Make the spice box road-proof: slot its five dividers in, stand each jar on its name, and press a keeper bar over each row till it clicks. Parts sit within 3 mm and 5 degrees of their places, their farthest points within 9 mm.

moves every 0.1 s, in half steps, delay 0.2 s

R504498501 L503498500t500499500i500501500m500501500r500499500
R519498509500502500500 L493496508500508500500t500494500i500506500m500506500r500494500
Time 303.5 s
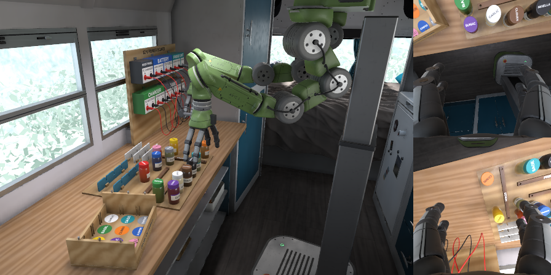C522 R485605592500600500451500413126t518426647i518574647m482574647r482426647e561557585 L494605479500600500549500587126t518574647i518426647m482426647r482574647e565570492

R544498520500504500500 L477492517500518500500t500488500i500512500m500512500r500488500
R566500537500510500500 L470492522500528500500t500489500i500512500m500512500r500488500
R582500553500516500500 L472494520499532502500t500491500i500511500m500511500r500489500
R588500564500520500500 L476494519500534503500t500494500i500511500m500511500r500489500
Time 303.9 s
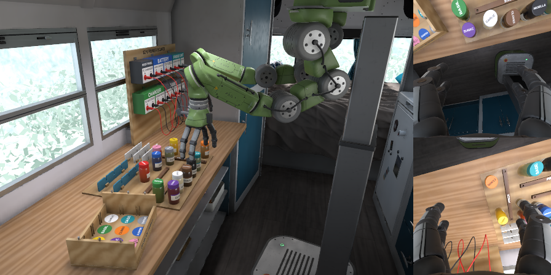C522 R493605596500600500448500415126t518426647i518574647m482574647r482426647e568561587 L489604481501600500559499580110t518563647i518437647m482437647r482563647e561568492

R590500568498524499500 L477496517502536501500t500495500i500511500m500511500r500489500
R587500571500526497500 L476498516500536500500t500495500i500511500m500511500r500489500
R586500572500526497500 L474498517499536502500t500493500i500511500m500511500r500489500
R583500572501526498500 L474498517500536503500t500492500i500511500m500511500r500489500
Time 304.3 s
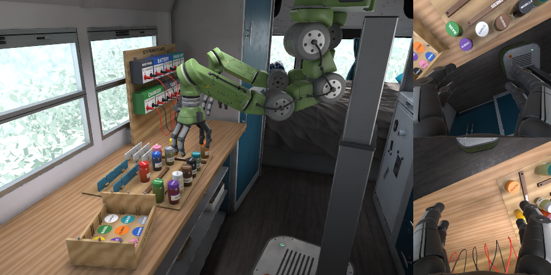C522 R512605610499600500434499425126t518426647i518574647m482574647r482426647e583566591 L483604485501600500579500562090t518556647i518450647m482450647r482550647e555567492

R584500574501526498500 L476496516502536501500t500491500i500512500m500512500r500488500
R583500575500526497500 L476496516500536500500t500491500i500512500m500512500r500488500
R582500577500526497500 L476498516500536500500t500491500i500512500m500512500r500488500
R580500578501526498500 L476498516500536503500t500492500i500512500m500512500r500488500
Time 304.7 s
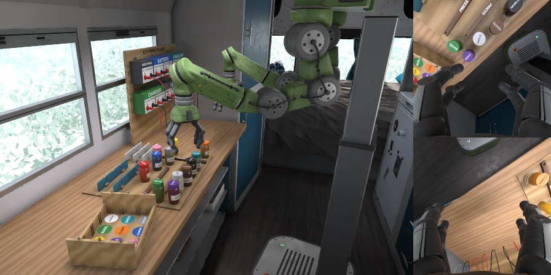C522 R529605626499600500421499439126t518426647i518574647m482574647r482426647e595568594 L477604489501600500593500538066t518545647i518463647m482463647r482537647e550565493

R579500577501526498500 L476498516500536503500t500490500i500512500m500512500r500487500
R578500578500526497500e516502509 L476498516500534500500t500488500i500513500m500513500r500487500e478486504
R576500580500526497500 L476498519500534500500t500488500i500507500m500507500r500494500e476484506
R578500578501526498500 L474498517502536501500t500487500i500506500m500506500r500494500
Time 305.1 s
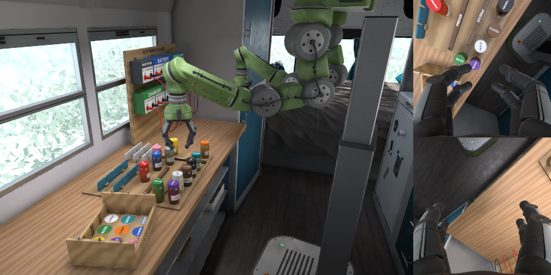C522 R546605643500600499410499456126t518426647i518574647m482574647r482426647e603569597 L471604492500600500599500512040t518533647i518477647m482477647r482522647e545563493

R580502575501526498500 L476500516502536501500t500487500i500504500m500504500
R584500571501526498500 L473498516499534502500t500495498i500509497m500509497r500491497
R588498564500526500500 L470498519499530502500t500485493i500524489m500524489r500476489
R590500558500524500500 L477496514502520501500t500497499i500503499m500503499r500497499
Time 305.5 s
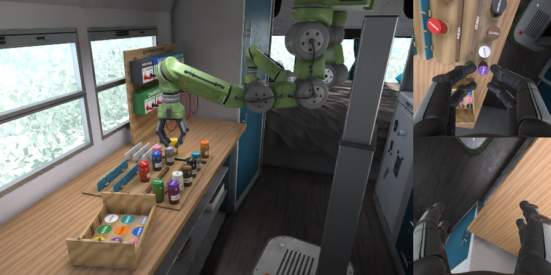C522 R563605659500600499403500474126t518426647i518574647m482574647r482426647e607569602 L465604496500600500599500485018t518519647i518484647m482484647r482516647e540561495

R594500553501524498500 L492498506t500489497i500511496m500511496r500489496
R598500549501526498500 Lt500505504i500487506m500490504r500510504
R601498543501526498500 Lt500504503i500490504
R603498537501526498500 Lr500509503
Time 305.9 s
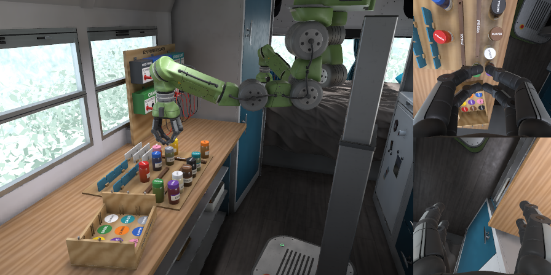C522 R583605671499600499400499493126t518426647i518574647m482574647r482426647e613569606 L462604498500600500597500476000t518510644i518495643m482493644r482507644e537560495

R604500530501526498500
R605500523501526498500
R606498518501526498500
R609498513500526497500
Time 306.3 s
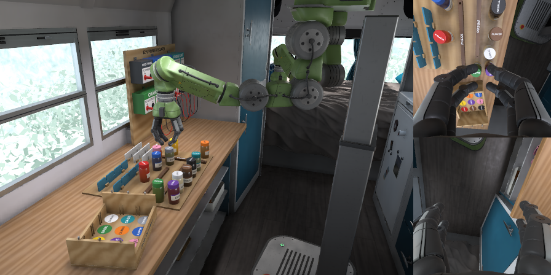C522 R606606679499600500401499513126t518426647i518574647m482574647r482426647e619569607 L462603498500600500597500476015t518516647i518485647m482484646r482516646e537560495

R610500505500524497500
R609500500501524498500
R607498493501526498500
R605498486498524499500
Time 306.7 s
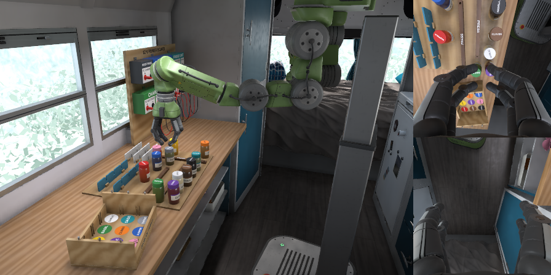C522 R630606680499600500405499531126t518426647i518574647m482574647r482426647e626569608 L462603498500600500597500476015t518516647i518485647m482484646r482516646e537560495

R605500480498518499500
R591500478501514498500
R571498480501508498500
R544498486500504497500
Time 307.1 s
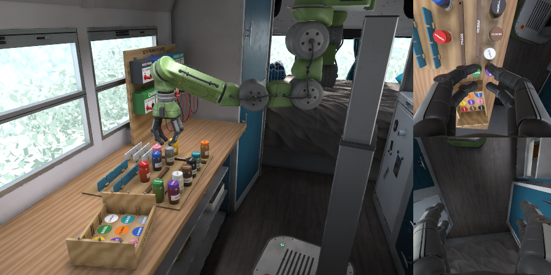C522 R652606677499600500411499545126t518426647i518574647m482574647r482426647e632569607 L462603498500600500597500476015t518516647i518485647m482484646r482516646e537560495

R519498493
hold
R500500500500500500500
hold
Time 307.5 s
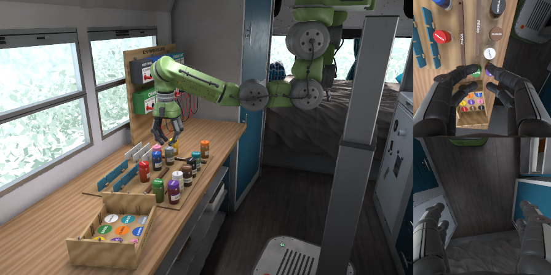C522 R657605675500600500412500547126t518426647i518574647m482574647r482426647e634568607 L462604498500600500597500476015t518516647i518485647m482484646r482516646e537560495

hold
hold
R503498497
L503498497
R503498497
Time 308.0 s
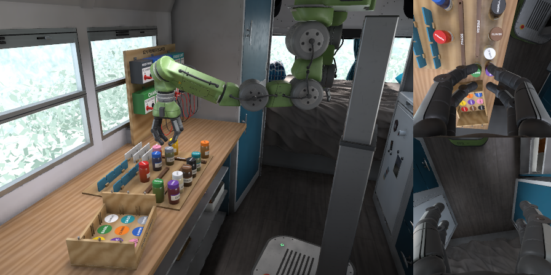C522 R657606675500600500412500547126t518426647i518574647m482574647r482426647e634568607 L462603498500600500597500476015t518516647i518485647m482484646r482516646e537560495

L503500497
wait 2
B501500500
B507502499
B518506498
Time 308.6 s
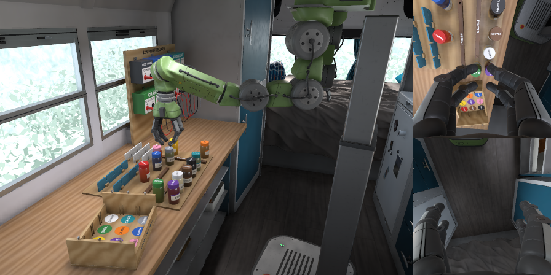C522 R658605675500600500412500547126t518426647i518574647m482574647r482426647e634568607 L462603498500600500597500476015t518516647i518485647m482484646r482516646e537560495

B530509497
R489498501 B539512496
L486508501 B546514495
B551516495
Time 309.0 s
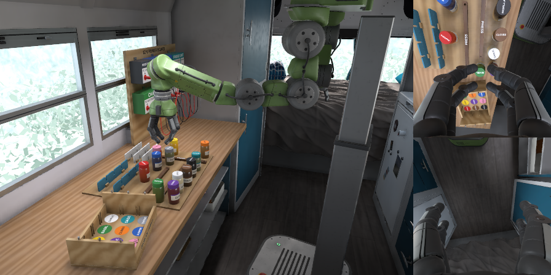C522 R651605677499600500412499548126t518426647i518574647m482574647r482426647e623568609 L454602501499600500597501476015t518516647i518485647m482484646r482516646e525560499

B552516495
B549515495
B543513495
B536511496
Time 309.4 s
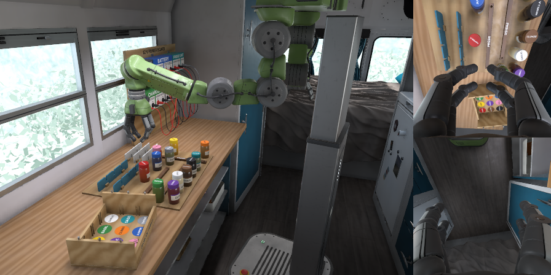C522 R628605681500600500413500549126t518426647i518574647m482574647r482426647e601568614 L429604509500600500597500474015t518516647i518485647m482484646r482516646e501560505

B526508497
B515504498
hold
hold
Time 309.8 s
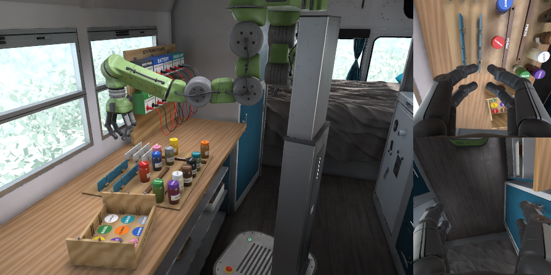C522 R615605684500600500413501550126t518426647i518574647m482574647r482426647e590568617 L414604514500600500596500473015t518516647i518485647m482484646r482516646e489560509

hold
hold
hold
hold
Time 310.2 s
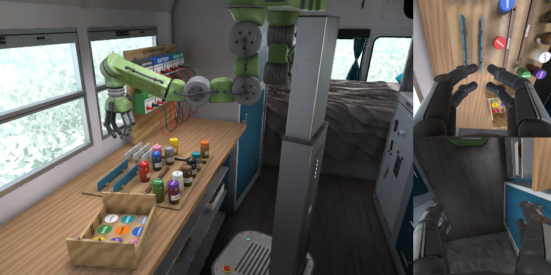C522 R617605684500600500413500550126t518426647i518574647m482574647r482426647e590568617 L416603514500600500596501473015t518516647i518485647m482484646r482516646e489560509

hold
hold
hold
R504500498 L504498498
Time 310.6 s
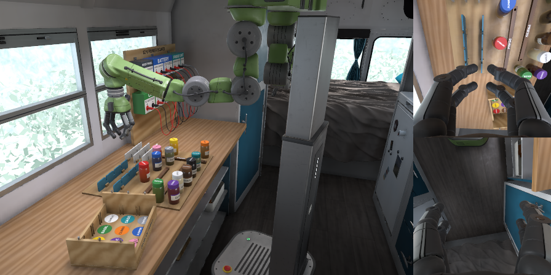C522 R615605685500600499413500550126t518426647i518574647m482574647r482426647e590568617 L414604514500600500596500473015t518516647i518485647m482484646r482516646e489560509

R501508498e500510500 L501508498e499508502
R498524499e500524500 L500524500e499524502
R498538499e500538500 L500540500e500538500
R500546500e500546500 L500546497e500546500
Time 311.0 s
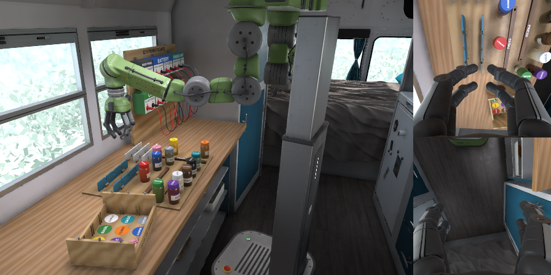C522 R616607684500600500413500550126t518426647i518574647m482574647r482426647e590571617 L415605514500600500596500473015t518516647i518485647m482484646r482516646e489563509

R503544500e500546500 L501546498e500546500
R503536497e500540500 L501536498e500540500
R503522497e500526500 L501522498e499526502
hold
